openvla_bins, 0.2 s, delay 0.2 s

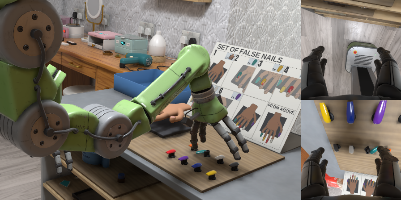R 186 126 1104, 31 88 37, -64 -10 76, 126, tips 18 -74 146, 18 74 147, -18 74 147, -18 -74 147. L -306 184 1245, -7 96 29, 72 25 -65, 126, tips 18 74 147, 18 -74 147, -18 -74 147, -18 74 147. Base. Camera 1246, 7 -95 -29

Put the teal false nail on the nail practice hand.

128 131 129 128 128 128 255 128 128 128 128 128 128 128 128 128 128 128 128 128 128 128 128 128 128 255 128 128 128 128 128 128 128 128 128 128 128 128 128 128 128
